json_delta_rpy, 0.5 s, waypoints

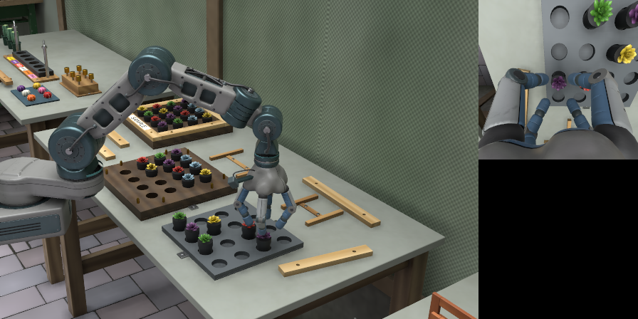R 617 -275 90, 0 0 -100, 50 87 0, 55, tips 0 -37 157, 37 0 157, 0 37 157, -37 0 157. Base. Camera 88 -1547 894, 31 85 -42, 94 -34 1

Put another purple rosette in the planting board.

{"arm": {"position": {"x": 1.3, "y": 1.3, "z": -38.3}, "rotation": {"roll": -0.1, "pitch": -0.1, "yaw": 0.0}, "grip": 0.29, "thumb": {"thumb_x": 0.0, "thumb_y": 4.0, "thumb_z": 0.0}, "index": {"index_x": -5.0, "index_y": 0.0, "index_z": 0.0}, "middle": {"middle_x": 0.0, "middle_y": -4.0, "middle_z": 0.0}, "ring": {"ring_x": 4.0, "ring_y": 0.0, "ring_z": 0.0}}}
